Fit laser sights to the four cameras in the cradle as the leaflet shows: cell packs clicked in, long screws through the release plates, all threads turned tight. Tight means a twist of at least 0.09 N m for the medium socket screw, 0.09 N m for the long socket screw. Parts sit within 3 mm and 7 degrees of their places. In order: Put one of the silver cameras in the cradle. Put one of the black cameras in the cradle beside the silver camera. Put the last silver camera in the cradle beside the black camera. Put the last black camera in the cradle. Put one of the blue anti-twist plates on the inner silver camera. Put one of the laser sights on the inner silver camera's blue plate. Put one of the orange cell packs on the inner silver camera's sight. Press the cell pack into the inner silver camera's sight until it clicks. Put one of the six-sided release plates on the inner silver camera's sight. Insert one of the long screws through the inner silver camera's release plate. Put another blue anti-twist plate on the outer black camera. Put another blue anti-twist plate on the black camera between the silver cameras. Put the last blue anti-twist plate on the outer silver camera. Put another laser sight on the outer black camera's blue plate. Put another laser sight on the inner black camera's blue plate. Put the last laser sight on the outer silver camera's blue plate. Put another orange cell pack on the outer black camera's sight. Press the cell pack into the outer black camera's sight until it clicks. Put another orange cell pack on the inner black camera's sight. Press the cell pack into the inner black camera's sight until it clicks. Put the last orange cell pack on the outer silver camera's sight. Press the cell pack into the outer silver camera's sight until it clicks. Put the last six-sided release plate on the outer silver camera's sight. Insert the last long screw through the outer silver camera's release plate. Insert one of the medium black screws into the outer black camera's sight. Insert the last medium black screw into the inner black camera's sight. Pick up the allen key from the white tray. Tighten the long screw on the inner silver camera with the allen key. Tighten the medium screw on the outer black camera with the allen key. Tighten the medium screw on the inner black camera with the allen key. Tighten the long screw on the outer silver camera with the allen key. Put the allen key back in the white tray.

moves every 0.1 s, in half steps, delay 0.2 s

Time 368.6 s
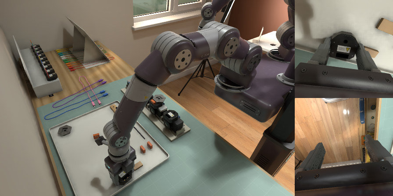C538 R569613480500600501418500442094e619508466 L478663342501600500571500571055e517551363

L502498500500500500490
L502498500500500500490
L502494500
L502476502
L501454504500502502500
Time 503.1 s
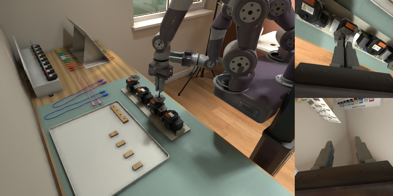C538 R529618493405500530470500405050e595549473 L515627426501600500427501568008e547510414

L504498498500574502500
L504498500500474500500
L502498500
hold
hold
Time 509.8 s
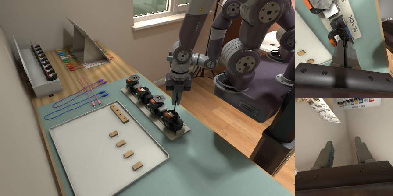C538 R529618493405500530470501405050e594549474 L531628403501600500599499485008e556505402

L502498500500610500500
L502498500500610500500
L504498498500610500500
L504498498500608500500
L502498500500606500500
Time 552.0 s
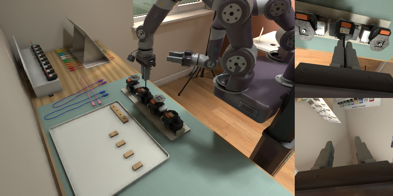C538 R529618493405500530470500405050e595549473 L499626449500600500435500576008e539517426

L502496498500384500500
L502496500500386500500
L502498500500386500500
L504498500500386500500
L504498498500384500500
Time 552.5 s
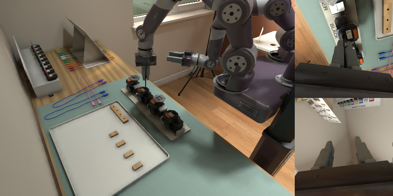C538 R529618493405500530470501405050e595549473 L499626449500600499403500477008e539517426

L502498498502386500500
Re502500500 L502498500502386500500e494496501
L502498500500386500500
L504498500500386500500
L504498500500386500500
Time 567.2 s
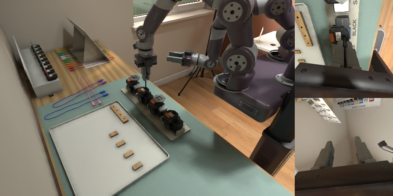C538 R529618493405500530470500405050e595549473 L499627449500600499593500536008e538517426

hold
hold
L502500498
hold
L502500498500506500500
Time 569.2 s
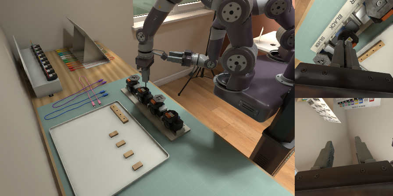C538 R529618493405500530470500405050e595549473 L499629449501600500449500414008e537518426

L502498498500614500500
L502498498500612502500
L504498498500614502500
L504498500500616500500
L502498500500614500500
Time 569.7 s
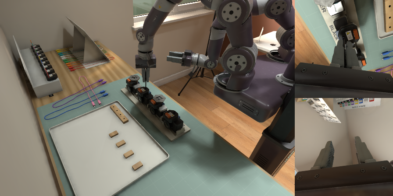C538 R529618493405500530470500405050e595549473 L499629449500600499400500505008e537518426

L502498500500612500500
L502498498500614500500
L502498498500614500500
L502498500500608502500
L502498498500490500500
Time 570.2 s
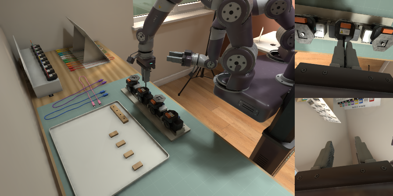C538 R529618493405500530470500405050e595549473 L499629449500600499458501591008e537518426

hold
hold
hold
hold
L504498502502534502500
L504496502502562502500
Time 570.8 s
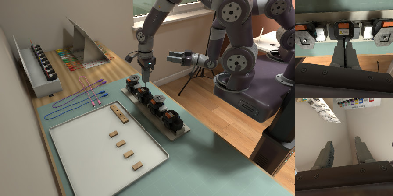C538 R529618493405500530470501405050e595549473 L499629449500600499464501593008e537518426

L504496502502544500500
L502496500500514500500
hold
hold
hold
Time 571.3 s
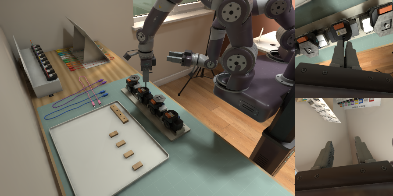C538 R529618493405500530470501405050e595549473 L499629449500600500492500600008e537518426

hold
L504496500
L504494500
hold
L502494500502502500500
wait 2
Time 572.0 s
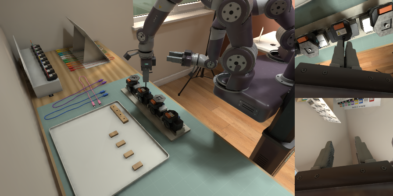C538 R529618493405500530470500405050e595549473 L499629449500600500492500600008e538518426

L504494500500488500500
L504490500500476500500
L504474500500482500500
L502460500500490500500
L502466502500474500500
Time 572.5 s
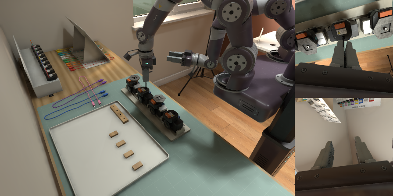C538 R529618493405500530470500405050e595549473 L499628450500600500482500598008e538518426

L497482506500450500500
L492492513500422500500
L490496517500402500500
L492498515500394500500
L492498515500392500500
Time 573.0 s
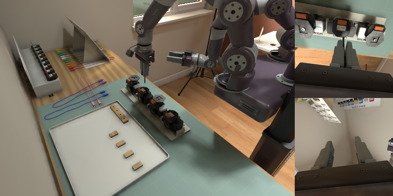C538 R529618493405500530470501405050e595549473 L498622452500600500438500579008e540515426

L492498515500390500500
L490498517500392500500
L490498517502392500500
L490498517502392502500
L492498517500394500500
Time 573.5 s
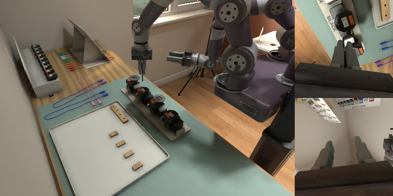C538 R529618493405500530470501405050e595549473 L495622456500600499400500497008e537518428

L492498517500392500500
L490496517500392500500
L490496515500392500500
L490498517502390502500
L492500517502392500500
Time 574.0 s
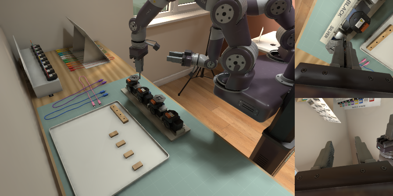C538 R529618493405500530470500405050e595549473 L491622461501600499461500408008e535520431

L492496517500394500500
L490496517500392500500
L490498517500390500500
L492498517500394502500
L492498517502394502500
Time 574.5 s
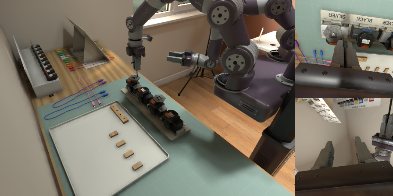C538 R529618493405500530470500405050e595549473 L487622466501600500560499420008e533523434

L490498515502394500500
L490496515500396500500
L492498513500404500500
L495498511500428502500
L497498508500452502500
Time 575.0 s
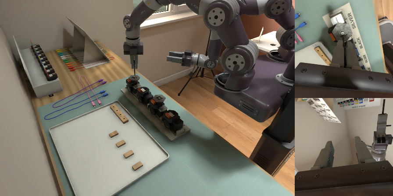C538 R529618493405500530470501405050e595549473 L484622471501600500600499508008e531526436

L500496504500474502500
hold
hold
hold
L506508499500538500500
L508516499500570500500
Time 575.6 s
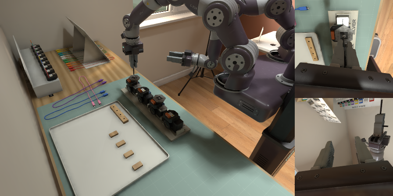C538 R529618493405500530470501405050e595549473 L483622472500600500592500539008e530527437

L506512499500550500500
L504506498500518500500
L502506498
L502508500
hold
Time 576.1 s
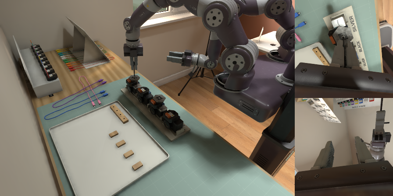C538 R529618493405500530470500405050e595549473 L484625472500600500600500505008e530529438

L504500498
hold
hold
hold
hold
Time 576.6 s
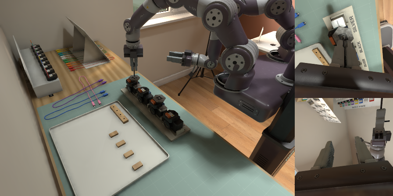C538 R529618493405500530470500405050e595549473 L484626472500600500600500505008e530529438

L502498500500526500500
L502498500500554500500
L502496500500578500500
L502498498500598500500
L502498498502606500500
L502498500500610500500
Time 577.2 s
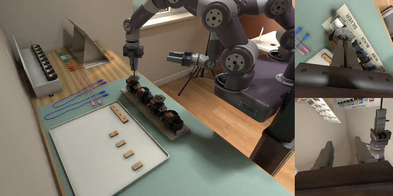C538 R529618493405500530470501405050e595549473 L484626472500600500595500468008e530529438

L502498500500610500500
L502498500500610500500
L502498498500610500500
L504498498500610500500
L504498498500608500500
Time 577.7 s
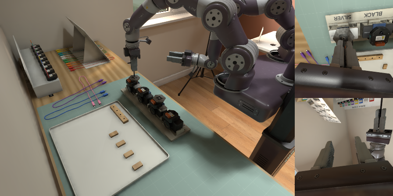C538 R529618493405500530470500405050e595549473 L484626472501600500520500402008e529530438

L502498498500610502500
L502498500500608502500
L502498500500608500500
L504498500498608500500
L504498498500610502500
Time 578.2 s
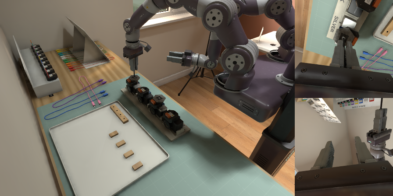C538 R529618493405500530470501405050e595549473 L484626472500600500425500434008e529530438

L502498498500610502500
L502498498500608500500
L502498500500608500500
L502498500500608500500
L504498500500610502500
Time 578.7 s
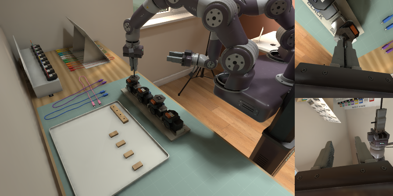C538 R529618493405500530470500405050e595549473 L484626472500600500405500532008e529530438

L504498500500610502500
L504498498500610500500
L502498498500604500500
L502496500500588500500
L502496500500566500500
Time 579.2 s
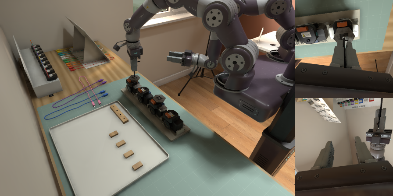C538 R529618493405500530470500405050e595549473 L484626472500600500481500598008e530530438

L504490500500536500500
L504482498502504502500
L502486498500452502500
L502494498500406500500
L502498500500388500500
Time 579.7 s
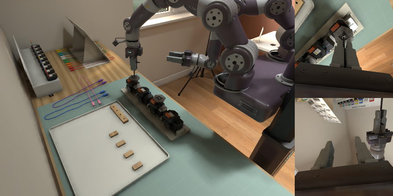C538 R529618493405500530470500405050e595549473 L484625472500600500529500596008e530528437

L502498500500388500500
L502496500500386500500
L504496498500384500500
L504498498500386500500
L504498498500386500500
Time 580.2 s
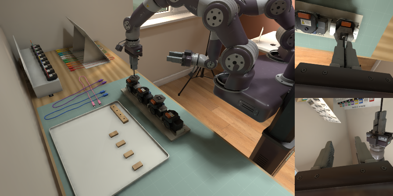C538 R529618493405500530470500405050e595549473 L483624472500600500435500576008e530529438

L502498500500384500500
L502498500500386500500
L504498498500384500500
L504496498502388500500
L502496498502388500500
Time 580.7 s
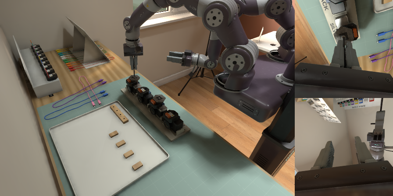C538 R529618493405500530470500405050e595549473 L483624472500600499403500475008e530529438

L502498498500384500500
L504498500500386500500
L504498500500388500500
L504498500500388500500
L502496500502386500500
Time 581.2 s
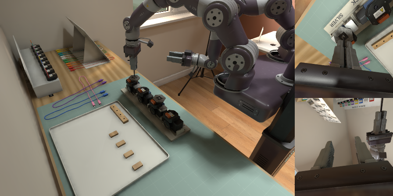C538 R529618493405500530470501405050e595549473 L484624472500600499478500402008e530529438

L502496498502384500500
L502498498500384500500
L502498500500384500500
L504498500500386500500
L504496498500386500500
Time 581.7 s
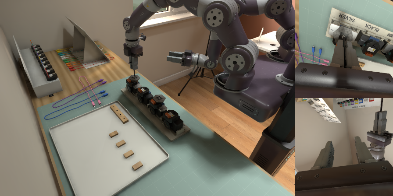C538 R529618493405500530470501405050e595549473 L484624472501600500577500436008e530529437

L502496500500394500500
L502498500500434500500
L502498498500478502500
hold
L504496500500500500500
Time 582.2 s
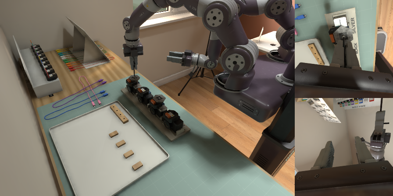C538 R529618493405500530470500405050e595549473 L483624472501600500597499524008e530529437

hold
hold
L502502498
L502506498
L502508500
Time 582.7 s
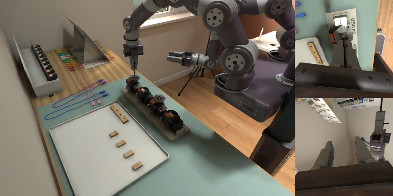C538 R529618493405500530470500405050e595549473 L484624472500600500597500526008e530529437

L502508500500500502500
hold
L504500498
hold
hold
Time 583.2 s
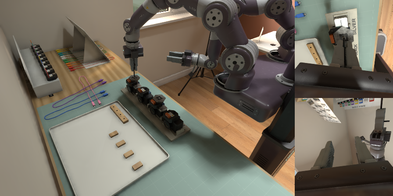C538 R529618493405500530470500405050e595549473 L483626472500600500597500526008e529530438

L502498500500526500500
L502498500500556500500
L502498500500584500500
L504498498500604500500
L504498498500612500500
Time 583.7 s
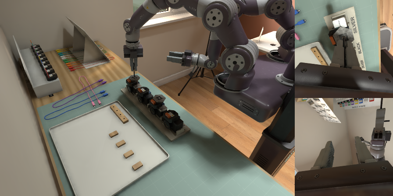C538 R529618493405500530470500405050e595549473 L483626472500600500600500505008e529530438

L504498498500612500500
L502498500500612500500
L502498500500614500500
L502498500500614500500
L502498498500614500500
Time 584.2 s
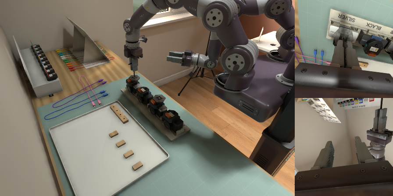C538 R529618493405500530470500405050e595549473 L484626472500600500555500416008e529530438

L502498498500614502500
L504498498500614502500
L504498500500614500500
L504498500498612500500
L502498498500614500500
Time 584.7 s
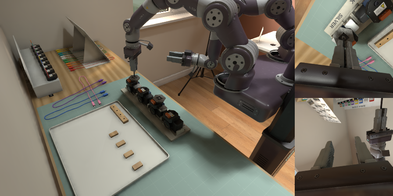C538 R529618493405500530470500405050e595549473 L483626472500600500450500413008e529530438

L502498498500616500500
L502498500500614502500
L502498500500612502500
L502498500500614500500
L504498498500614500500
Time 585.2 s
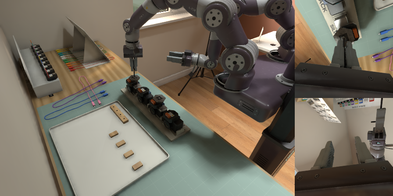C538 R529618493405500530470501405050e595549473 L483626472500600500400500504008e529530438

L504498498500614500500
L502498500500612502500
L502498500500614502500
L502498498500610500500
L502498498500592500500
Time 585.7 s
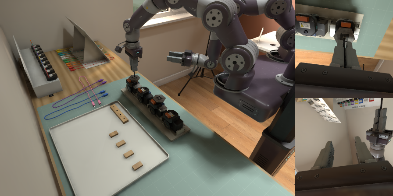C538 R529618493405500530470500405050e595549473 L483627472500600499458501591008e529530438

L504496500500566500500
L504490500500538500500
L502484498500504500500
L502486498500452500500
L504492498500408500500
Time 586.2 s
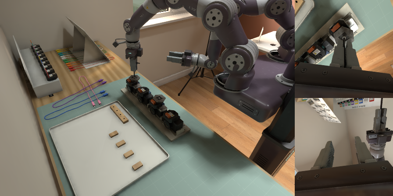C538 R529618493405500530470500405050e595549473 L483626472500600500530500595008e530530438

L504496500500390500500
L502498500500386500500
L502498500500386500500
L502498498500386500500
L504498498500384500500
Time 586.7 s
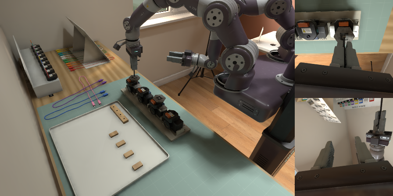C538 R529618493405500530470500405050e595549473 L483625472500600500452500588008e530529438

L504498500500386500500
L504496500500388500500
L502496498500388500500
L502498498500384500500
L502498500500386500500
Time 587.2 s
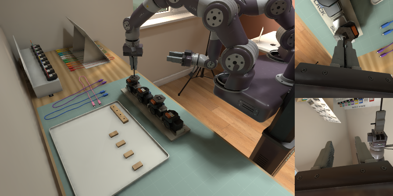C538 R529618493405500530470500405050e595549473 L484625472500600500400500498008e530529438

L504498500500386500500
L504498500500384500500
L502496498500386500500
L502496498502384500500
L502498500502384500500
